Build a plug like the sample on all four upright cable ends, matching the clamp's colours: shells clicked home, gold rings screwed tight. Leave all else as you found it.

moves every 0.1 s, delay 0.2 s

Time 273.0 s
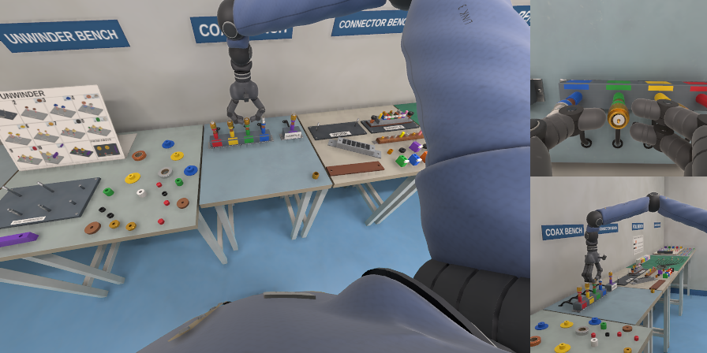C550 R479613424500600500402500479027t500474658i515524660m485524660e571498372

R499498499500448500500
R499499499500447500500e491485494
R499498499500447501500
R499498499500447501500e489484493
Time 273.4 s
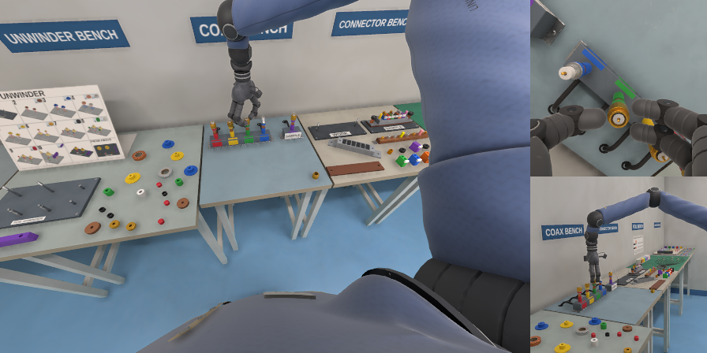C550 R478613424500600500443500418027t500474658i515524660m485524660e567492369

R499499499500447500500
R498499499501447500500
R498498498500447500500e487485492
R500498498500447500500
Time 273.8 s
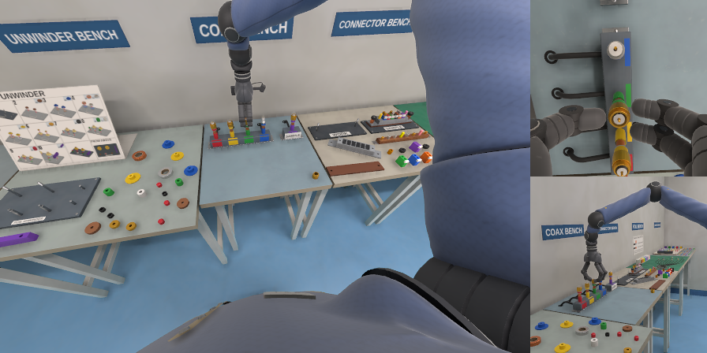C550 R478613425500600500516500401027t500474658i515524660m485524660e563484366

R499499498500445501500e484483490
R499500498500446501500
R499499498500445500500
R500500498500444500500
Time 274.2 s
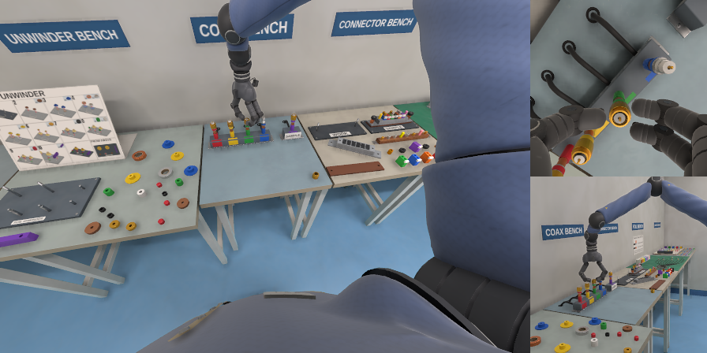C550 R478613424500600500581500441027t500474658i515524660m485524660e558477362

R500500499500445501500
R500500498500449501500e482488490
R500500498500451500500e485491493
R499500498501451500500e493498499
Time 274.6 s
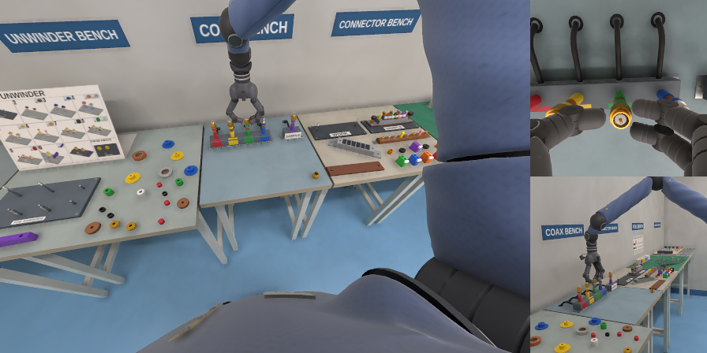C550 R478613424500600500599500516027t500474658i515524660m485524660e551470357

R500500499500455500500e500503503
R500500499500471500500
hold
hold
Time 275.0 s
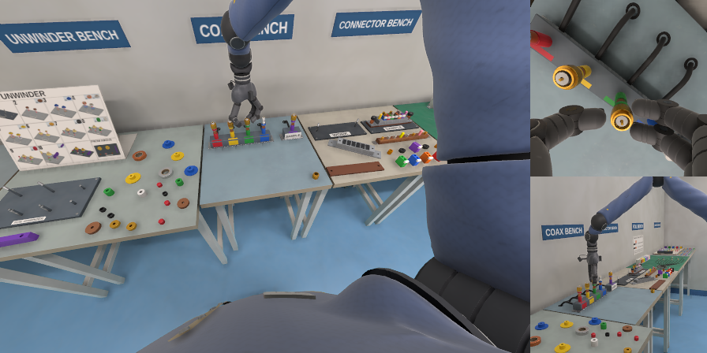C550 R478614424500600500566500575027t500474658i515524660m485524660e547467355

hold
Rt500504500i500496500m500496500e504507505
Rt500505500i500495500m500495500
Ri500495500m500495500
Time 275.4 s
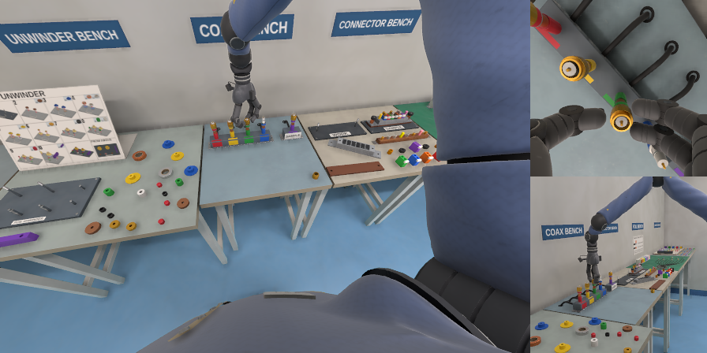C550 R478614424500600500558500582027t500474658i515524660m485524660e547467355

Rt500503500i500495500m500495500e503506505
R499498498500502500500t500503500i500495500m500495500
R499499499500505500500t500498500i500499500m500499500e510512509
R499499499500516500500t500500498i500498498m500498498e515518513
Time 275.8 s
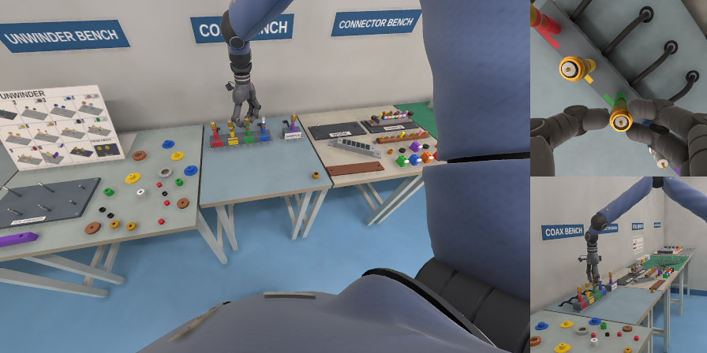C550 R478614424500600500558500581018t500479659i515519660m485519660e549468356

R499499499500529500500t500504497i500496497m500496497
R499499499500542500500t500506497i500494497m500494497
R498498499500549499500m500495498
R498498499500553499500t500506498i500494498m500494498
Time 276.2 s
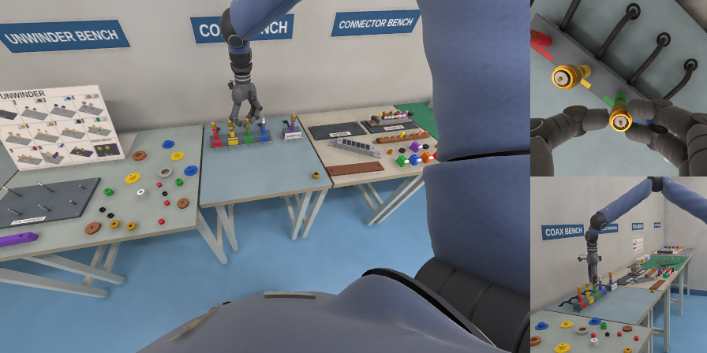C550 R478614424500600500575500566016t500479658i515518660m485518660e554473359

R498498499500554500500
R499498499500555500500i500493497e513522512
R499499499500554500500
R499498498501554499500
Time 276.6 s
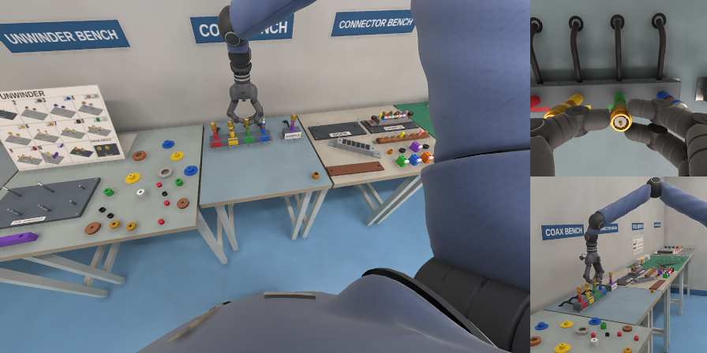C550 R478614424500600500600500498015t500480658i515518660m485518660e561481364

R499498499500554500500e509520510
R499498499500553500500
R499498498500553500500
R499499498501552500500
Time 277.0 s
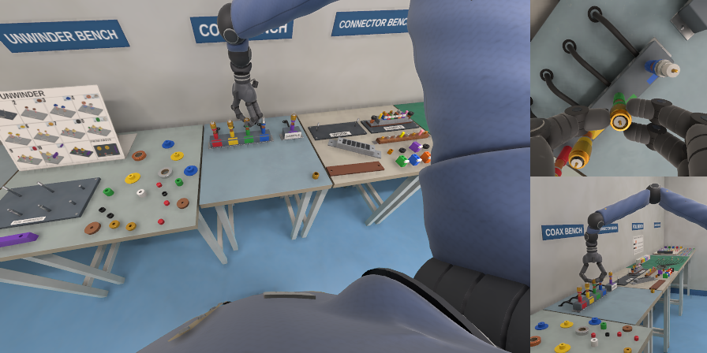C550 R478614424500600500569500428015t500480658i515518660m485517660e565489368

R499498498500552500500e505519508
R499498498500551500500
R499498498500551499500
R499498498500552499500e503517506
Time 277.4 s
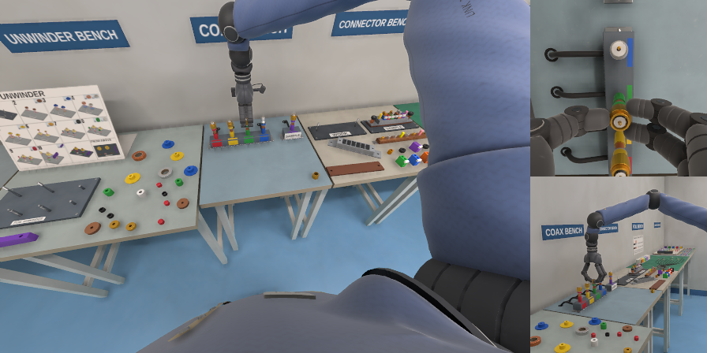C550 R478614425500600500500500400015t500480658i515517660m485517660e569496371

R499498498500552500500
R499498498501552500500
R499498498501552499500e502516506
R498498498500552499500
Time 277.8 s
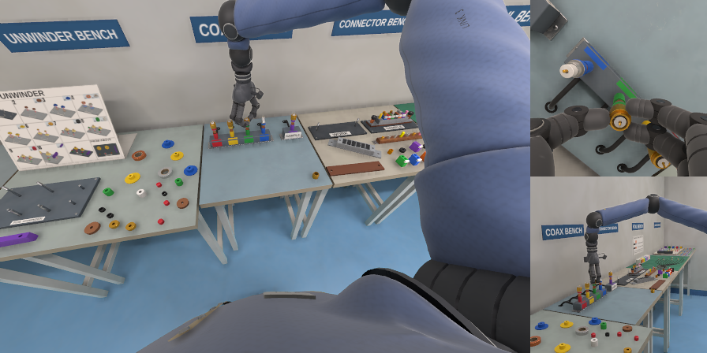C550 R479614424500600500433500426015t500479658i515517660m485517660e572502373

R498498498500552500500e501514505
R498498498500551500500
R498498497500550500500
R498498498500550500500e500513504
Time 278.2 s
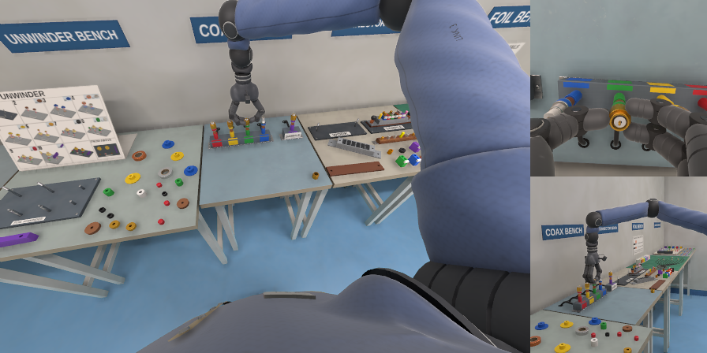C550 R479615424500600500400500492015t500479658i515517660m485516660e574509375

R498498498500548500500e497502501
R498498497500546499500e495495499
R498498498500547499500
R497498498500548500500e499509503
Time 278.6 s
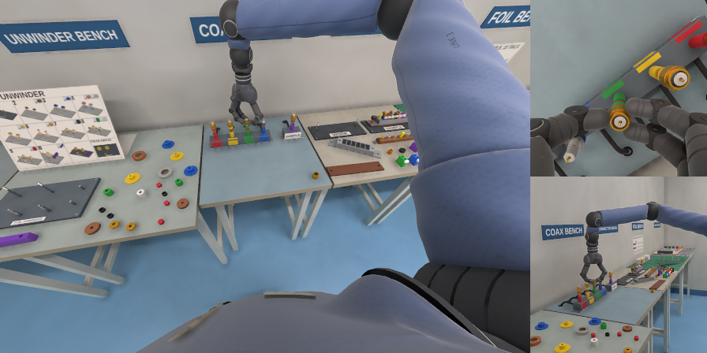C550 R479615424500600500419500559015t500479658i515517660m485517660e575512376

R497498498500536500500
R498498498500517500500
hold
hold
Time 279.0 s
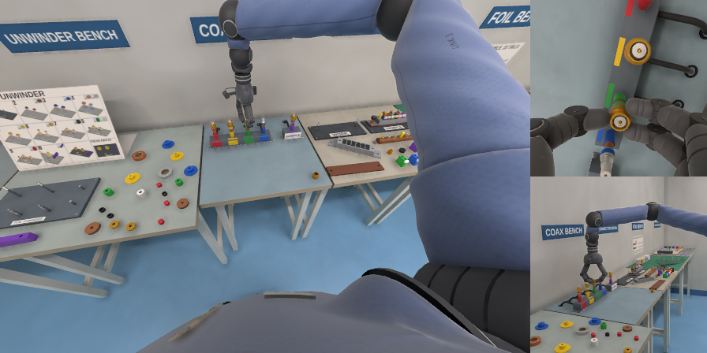C550 R478615424500600500470500595015t500479658i515517660m485517660e574513376

Rt500505498i500496498m500497499e497496499
R498498498500500500500t500501499i500499499m500499499
Rt500499500i500501500m500501500
Rt500497500i500502500m500502500e496498500
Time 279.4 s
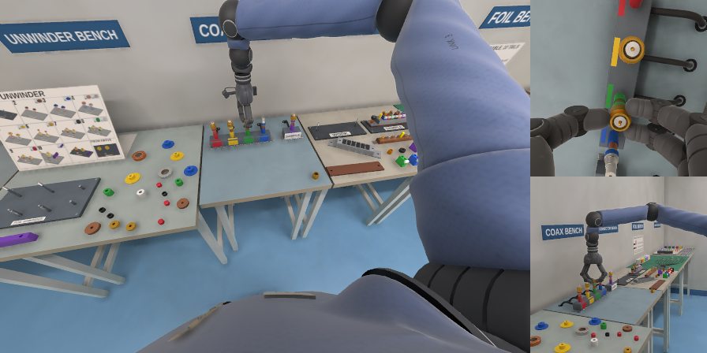C550 R478615424500600500474500597015t500479658i515517660m485517660e575513376

R498497499t500496500i500504500m500503500e495493499
R498496499500498500500t500495500i500506500m500505500e496492498
R499495499500492500500t500497500m500506500e498499500
R500497499500483500500t500499500m500504500e499503501
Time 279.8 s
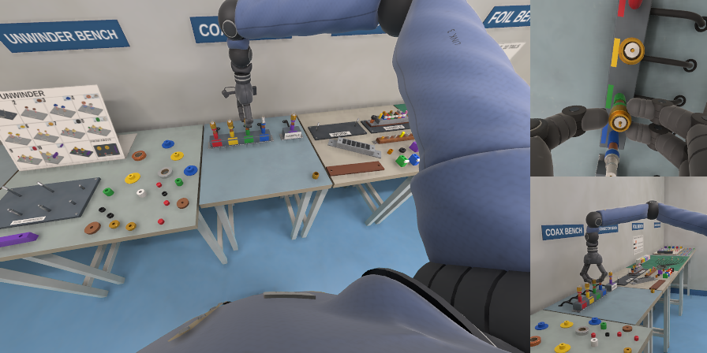C550 R478614424500600500474500597020t500476659i515519661m485519660e574510376

R501498499500468500500
R500498499500456500500t500501500
R500498499500450500500m500500499e495489497
R499498499500449500500
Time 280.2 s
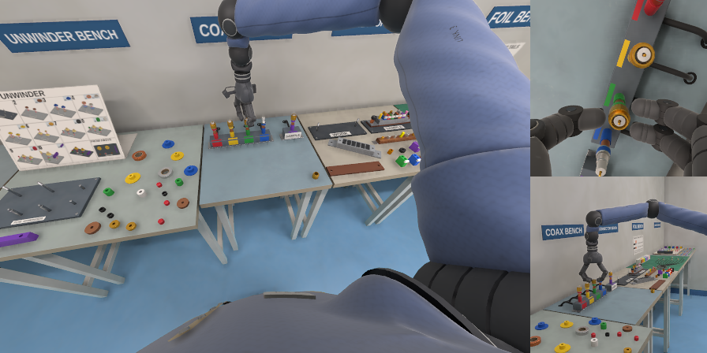C550 R478613424500600500451500587028t500474659i515524661m485525661e574509375

R500498499501450500500
R500499500500450500500e495488496
R500499500500449500500
R499498500500449500500
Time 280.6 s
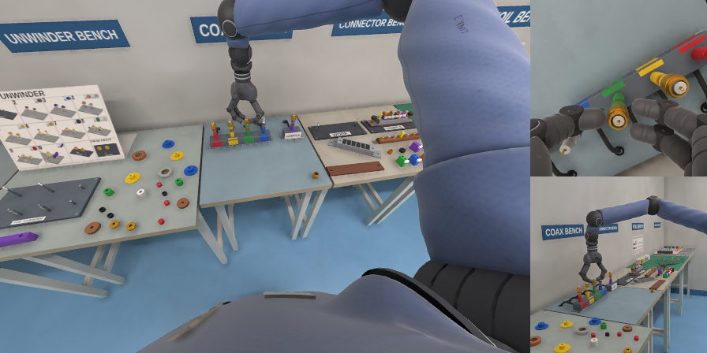C550 R478613424500600500405500533027t500475658i515524661m485524660e573504374

R499498499500449500500e493487496
R499498499500449500500
R499498499500449500500e491486495
R499499499500449500500
